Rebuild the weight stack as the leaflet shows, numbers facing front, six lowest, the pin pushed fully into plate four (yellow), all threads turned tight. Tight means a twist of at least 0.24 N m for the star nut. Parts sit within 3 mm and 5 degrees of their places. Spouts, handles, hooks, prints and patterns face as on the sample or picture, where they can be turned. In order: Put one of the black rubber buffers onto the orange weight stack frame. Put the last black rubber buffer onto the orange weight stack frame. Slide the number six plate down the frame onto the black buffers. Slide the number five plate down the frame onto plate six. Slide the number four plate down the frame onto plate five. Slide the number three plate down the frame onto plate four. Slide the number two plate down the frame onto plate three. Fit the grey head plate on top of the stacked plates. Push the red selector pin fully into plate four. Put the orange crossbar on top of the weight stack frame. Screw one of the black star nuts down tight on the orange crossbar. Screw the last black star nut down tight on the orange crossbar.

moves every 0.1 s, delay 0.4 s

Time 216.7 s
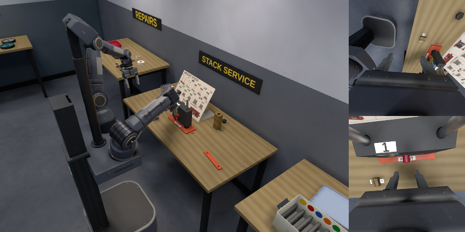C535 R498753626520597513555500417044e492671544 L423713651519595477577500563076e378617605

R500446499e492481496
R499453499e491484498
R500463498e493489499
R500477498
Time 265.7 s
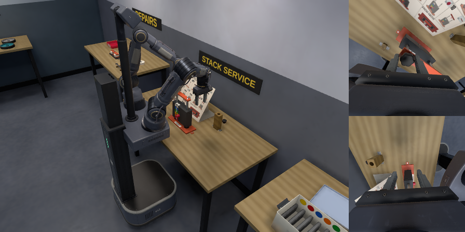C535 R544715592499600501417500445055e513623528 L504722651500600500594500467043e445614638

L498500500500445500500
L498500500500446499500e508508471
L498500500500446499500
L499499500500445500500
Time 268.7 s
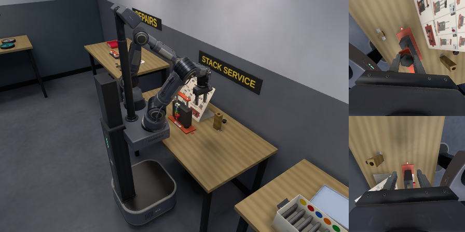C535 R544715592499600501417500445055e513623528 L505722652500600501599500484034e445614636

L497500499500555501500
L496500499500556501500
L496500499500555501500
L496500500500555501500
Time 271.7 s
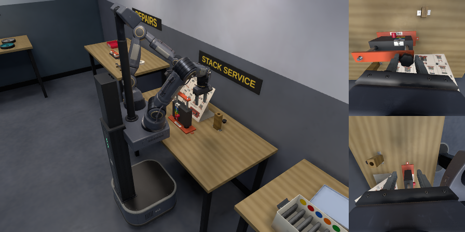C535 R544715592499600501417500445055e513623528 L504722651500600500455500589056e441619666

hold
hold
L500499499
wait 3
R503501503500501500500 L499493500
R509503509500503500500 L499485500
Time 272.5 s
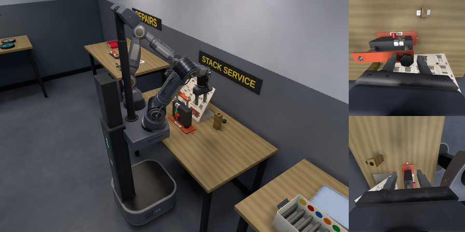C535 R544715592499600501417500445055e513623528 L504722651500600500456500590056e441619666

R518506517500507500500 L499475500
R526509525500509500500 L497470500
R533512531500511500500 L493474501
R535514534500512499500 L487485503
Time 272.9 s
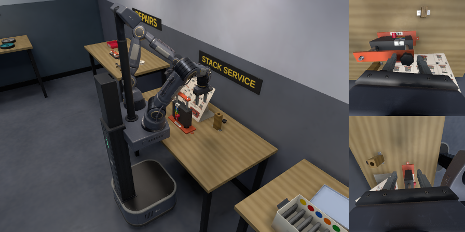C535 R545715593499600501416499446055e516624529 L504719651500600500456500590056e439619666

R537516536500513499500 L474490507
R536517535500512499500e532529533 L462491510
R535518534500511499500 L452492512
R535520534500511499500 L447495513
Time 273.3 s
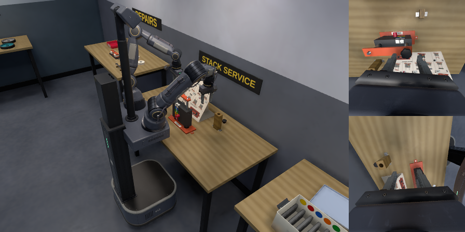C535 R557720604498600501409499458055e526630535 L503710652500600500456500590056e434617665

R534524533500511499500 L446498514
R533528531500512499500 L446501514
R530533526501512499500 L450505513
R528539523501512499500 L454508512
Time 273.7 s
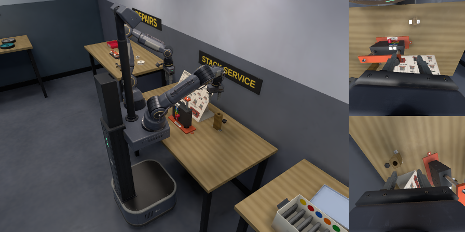C535 R572727619499600500403499474055e540642550 L487707656501600500456500590056e418615663

R526544519501512499500 L466508508
R523547516500511499500 L478506505
R521547511500511499500 L490503502
R518548509501511499500
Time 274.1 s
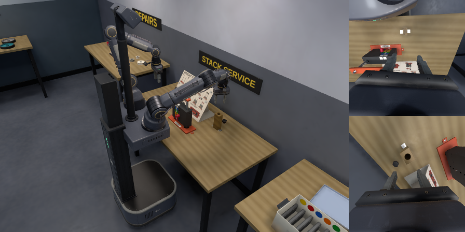C535 R586740631499600500400499491055e547656565 L465708662501600500456501590056e396616655

R516547507501510500500
R512541505500508500500
R508531503500506499500
R505519501500504499500
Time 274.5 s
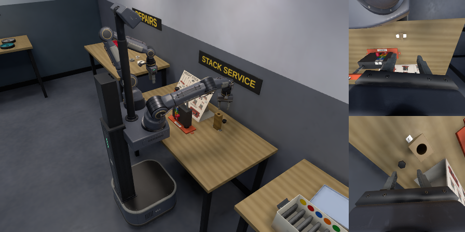C535 R595760637500600500400500508055e550673578 L457710664501600500456500590056e388617650

R503507499501502499500
R500502499
hold
L499499500
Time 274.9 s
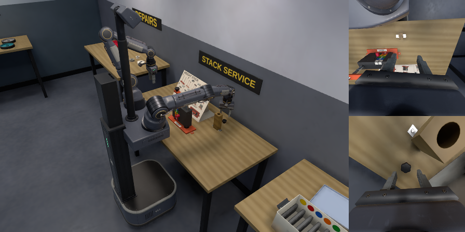C535 R600776640499600500402500519055e550690586 L457710664500600500456500590056e388617650

R499500499
R499506500
R499514500
R499522500
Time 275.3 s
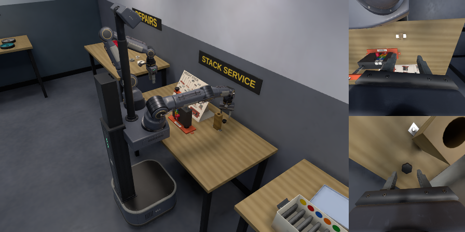C535 R600777640500600500402500520055e550692586 L457710664500600500456500590056e388617650

R500525500
R500521500
R499514500
R499506500
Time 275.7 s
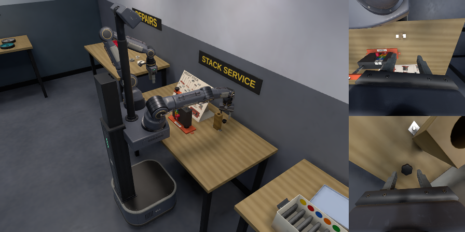C535 R600781640500600500402500520055e549694587 L457710664500600500456500590056e388617650

R499502499
hold
R499499499500500500475
hold
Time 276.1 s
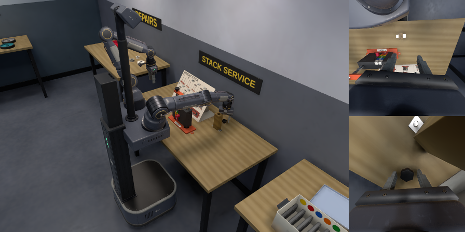C535 R600790640500600500402500520055e548702589 L457710664500600500456500590056e388617650

hold
hold
hold
hold
hold
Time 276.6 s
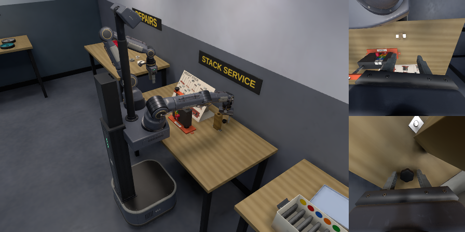C535 R600790640500600500402500520053e547703589 L457710664500600500456500590056e388617650

R499499499500500500494
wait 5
R499492500
R499484500
R499473499500497500500e505480490
R497466499500494500500
R496466500500486500500
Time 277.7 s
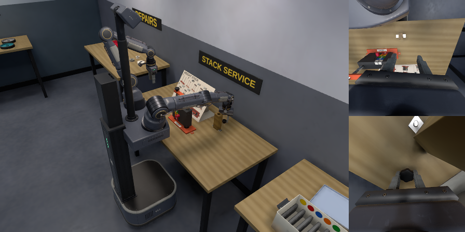C535 R600790640500600500402500520034e547703589 L457710664500600500456500590056e388617650

R493471501500478500500
R491473501500473500500
R490472501500471500500
R489471501500470500500
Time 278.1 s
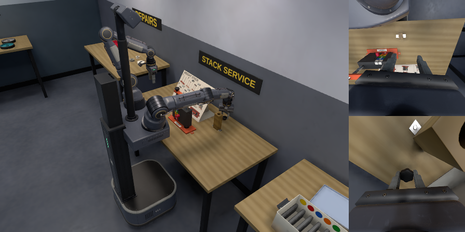C535 R600780640500600500401500515034e550694586 L457710664500600500456500590056e388617650

R488471500500470500500
R487472499500470500500
R487473499500470501500
R486473498500470500500
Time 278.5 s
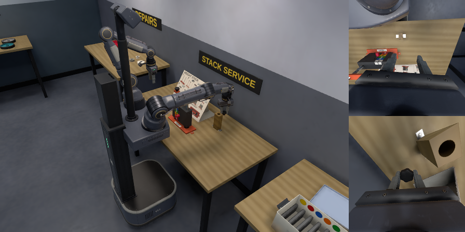C535 R597767641500600500404500474034e551681582 L457710664500600500456500590056e388617650

R484473498500470500500e499483488
R482473497500470500500e499483488
R481474497500470500500e498483488
R481475497500470500500e498484488
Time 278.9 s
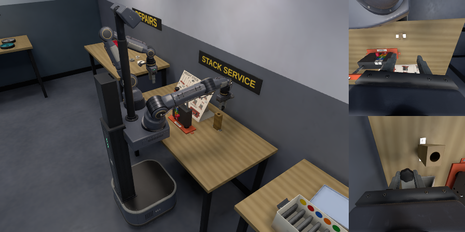C535 R591755641500600500424500435034e550672578 L457710664500600500456500590056e388617650

R479476496500470500500
R477476494500470501500
R476476493500470500500
R474477493500471500500
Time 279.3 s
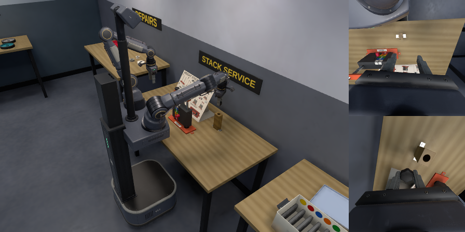C535 R584744640501600500460500408034e549665572 L457710664500600500456500590056e387617650

R472477492500470500500
R470478491500470501500
R469479490500470501500
R466480489500470500500e495487483
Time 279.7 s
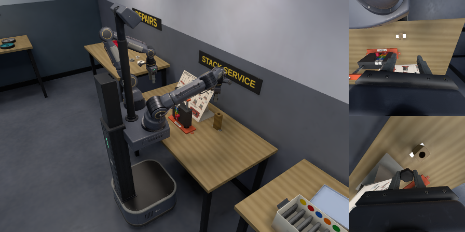C535 R576736638500600500497500400034e548659567 L457710664500600500456500590056e388617650

R464480488500470500500
R464481488500470500500
R463481488500470500500
R463481487500470500500
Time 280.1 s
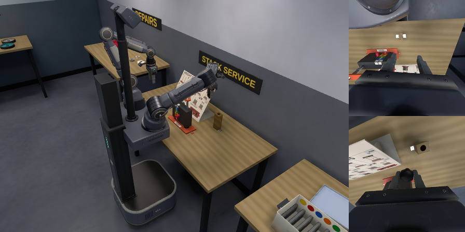C535 R562726634500600500545500411034e545650558 L457710664500600500456500590056e388617650

R463481488499470501500
R462481488499470501500
R463483489500471500500
R466485490500473500500e496495491
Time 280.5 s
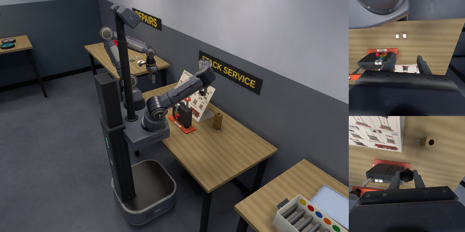C535 R547718629501600501579500439034e541644551 L457710664500600500456500590056e388617650

R470487492500477501500
R479491495500485501500
R486495497500490500500
R493497498500495500500
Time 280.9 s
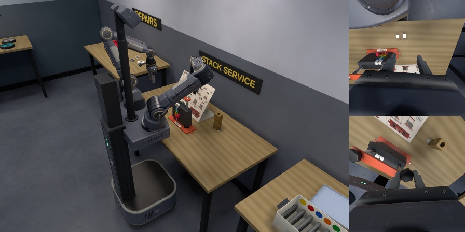C535 R534711625501600500596500473034e539640548 L457710664500600500456500590056e388617650

hold
hold
R499500499
R499501499
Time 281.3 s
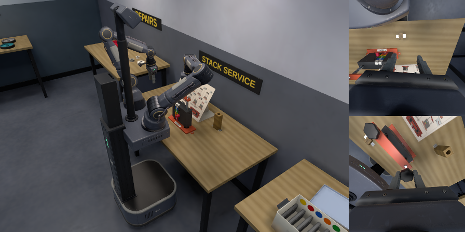C535 R524708623500600500600500498034e538639546 L457710664500600500456500590056e388617650

R499505499
R499510499
R499518499
R499524500
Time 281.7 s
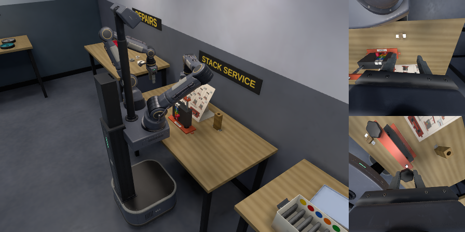C535 R524707623500600500600500499034e538639546 L457710664500600500456500590056e388617650

R499522499
R499515499
R499510499
R499508499
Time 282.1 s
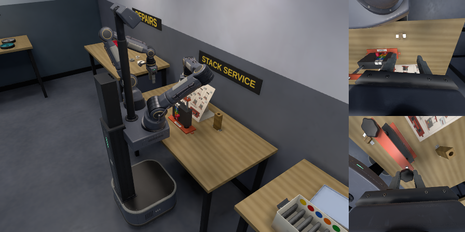C535 R524713623500600500600500499034e539641547 L457710664500600500456500590056e388617650

hold
hold
R499500500500522500500
R499501500500544500500
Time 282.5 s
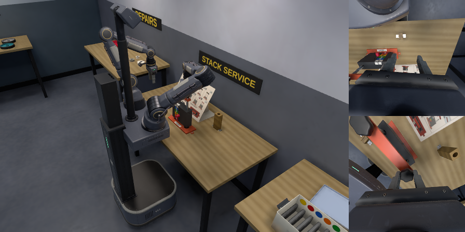C535 R524720623500600500600500499034e541643549 L457710664500600500456500590056e388617650

R499501500500555500500e488486502
R499501500500556500500
R499501500500557500500
R500501500500555500500
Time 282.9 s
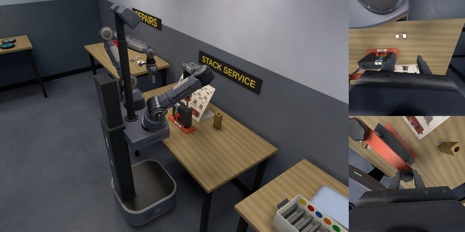C535 R523720623500600500595500470034e539640549 L457710664500600500456500590056e388617650

R500501500500555500500
R500501500500556500500
R500501500500555500500e489490503
R500501499500555500500
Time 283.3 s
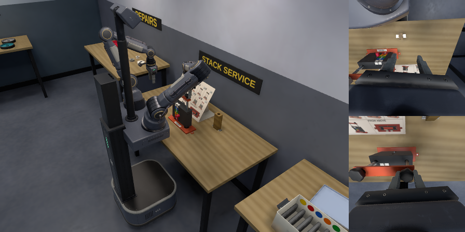C535 R523720623500600500553500415034e535636550 L457710664500600500456500590056e388617650

R500501499500556500500
R500501499500556500500
R500501499500555500500
R500501499500556500500
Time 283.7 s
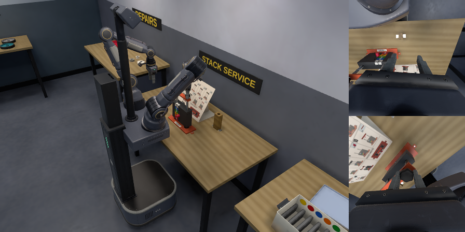C535 R523721623500600500477500403034e529631551 L457710664500600500456500590056e388617650

R499501499500557500500
R499501499500556500500e491494504
R499501499500555500500
R499501499500556500500
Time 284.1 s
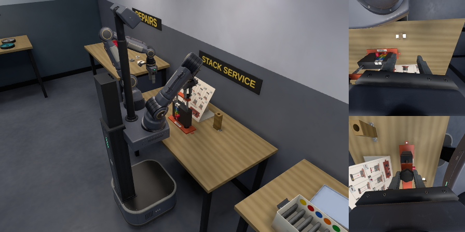C535 R523721623500600500410500457034e522625554 L457710664500600500456500590056e388617650

R499501499500556500500
R499501499500556500500
R499501499500555500500
R499501499500556500500
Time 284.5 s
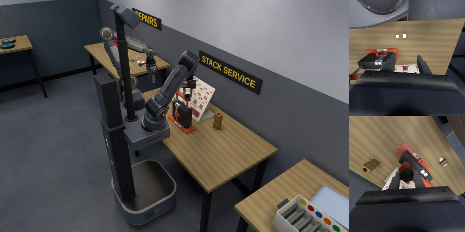C535 R524721623500600500406500534034e518623555 L457710664500600500456500590056e388617650

R499501499500555500500
R499501499500554500500
R499501499500556500500
R498501499500555500500e493497504
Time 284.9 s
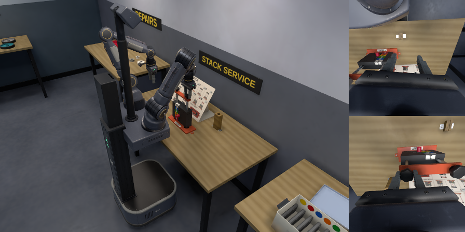C535 R524721623500600500452500588034e514621557 L457710664500600500456500590056e388617650

R498501499500555500500
R499501500500556500500
R499501500500555500500
R499501500500555500500
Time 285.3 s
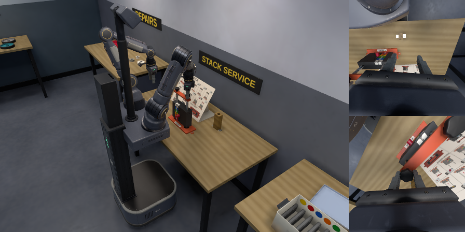C535 R524721623500600500537500593034e509618559 L457710664500600500456500590056e388617650

R499501500500555500500
R499501500500552500500
R499501500500532500500
R499501500500513500500
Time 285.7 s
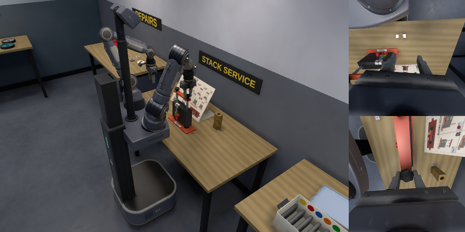C535 R524721623500600500588500547034e506617561 L457710664500600500456500590056e388617650

hold
hold
R499501500500500500510
R499501500500500500509
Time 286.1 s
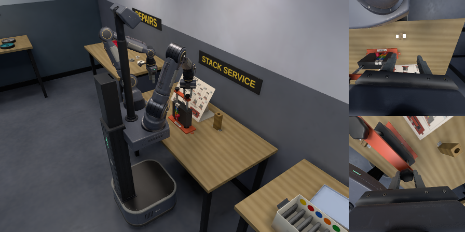C535 R524721623500600500599500489034e502616563 L457710664500600500456500590056e388617650

hold
hold
R499499499500496500500
R499499499500478500500
R500499499501458500500
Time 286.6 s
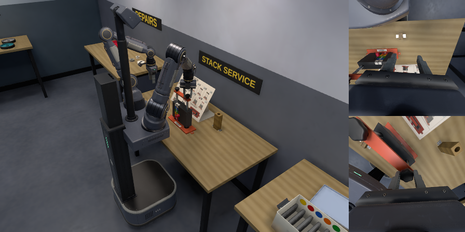C535 R523721623500600500599500489043e502616564 L457710664500600500456500590056e388617650

R500499499501447500500
R500499499500446500500
R499500499500445500500
R499500499500445500500e514505493
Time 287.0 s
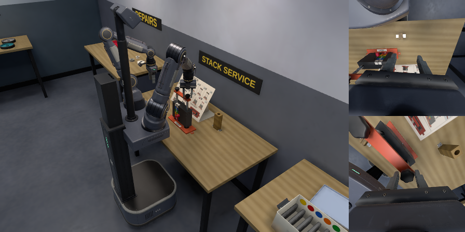C535 R523721623500600500600500501043e502616563 L457710664500600500456500590056e388617650

R499499499500444500500
R500499499500445500500
R500500499500444500500
R499500499500445500500
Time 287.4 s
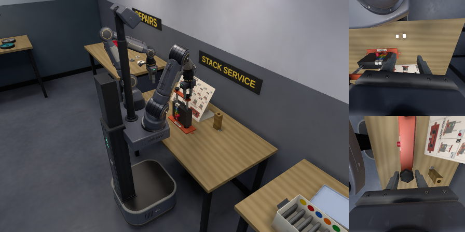C535 R523721623500600500571500571043e507617561 L457710664500600500456500590056e388617650

R499500499500445500500
R499499499500445500500
R499499499500445500500
R500499499500444500500
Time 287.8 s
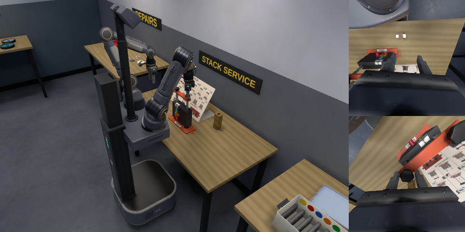C535 R524721623500600500488500599043e513620558 L457710664500600500456500590056e388617650

R499500499500445500500
R499500500500445500500
R499500499500446500500e514508495
R500499499500444500500
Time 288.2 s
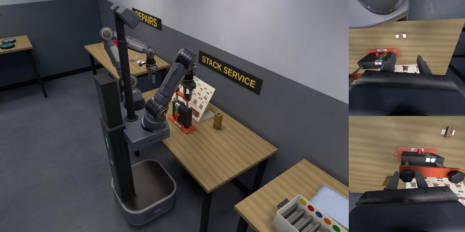C535 R523721623500600500420500560043e517622556 L457710664500600500456500590056e388617650

R500499499500446500500
R499499500500445500500
R499500499500445500500
R499500499500445500500
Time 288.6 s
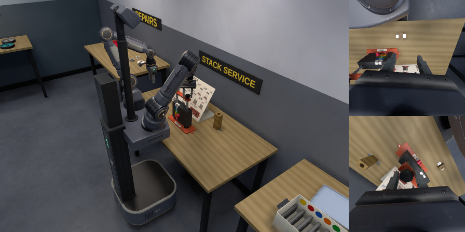C535 R523721623500600500401500485043e522625554 L457710664500600500456500590056e388617650

R499500499501445500500
R499499499500445500500e514513495
R499499499500445500500
R500499499500446500500
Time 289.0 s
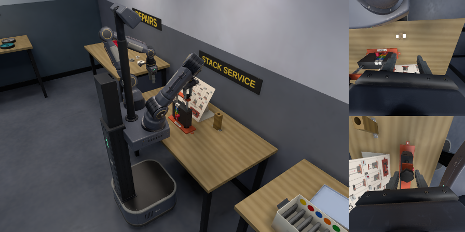C535 R523721623500600500434500425043e526628553 L457710664500600500456500590056e388617650

R499500499501444500500
R499500499500445500500
R499499499500446500500
R499499500500446500500e515517498
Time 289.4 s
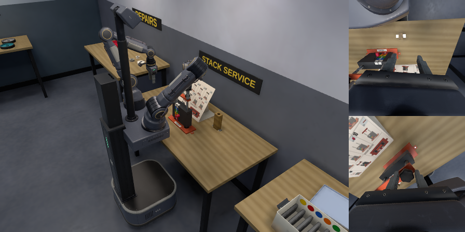C535 R523721623500600500507500400043e531633551 L457710664500600500456500590056e388618650

R499500499500445500500
R500500499500448500500
R499499499501467500500
R499499500501488500500
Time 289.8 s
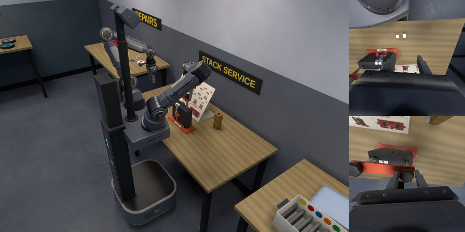C535 R524721623500600500577500436043e536638550 L457710664500600500456500590056e388618650

R499500500500498500500
hold
R499499499500500500487
hold
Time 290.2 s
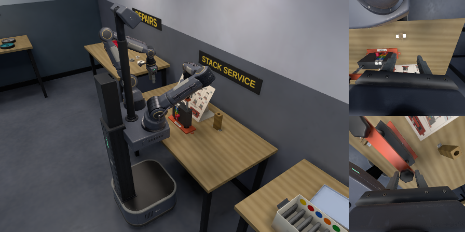C535 R524721623500600500600500498043e541644549 L457710664500600500456500590056e388618650

hold
hold
hold
hold
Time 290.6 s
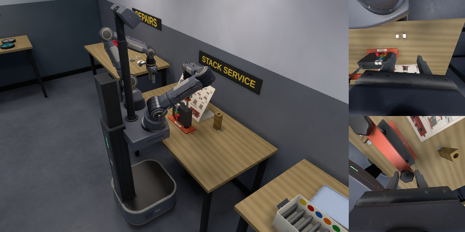C535 R523721623500600500600500501043e541644549 L457710664500600500456500590056e388618650

R499500500500504500494
R499500500500523500500
R499500500500543500500
R499500500500553500500e489486502
